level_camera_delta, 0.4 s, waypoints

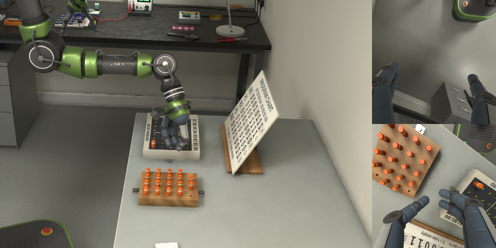R 7 790 1341, -1 100 0, -59 -1 81, 17, tips 0 -18 145, 12 18 146, -12 16 146. L -453 757 2269, 0 100 0, -91 0 -41, 126, tips 0 75 145, 12 -74 147, -12 -74 147. Base. Camera 895, 2 47 88, 100 -5 0

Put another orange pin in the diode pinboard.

R553521418499500500501t500499500i500500500m500500500 L499500500500500500500 B500500500
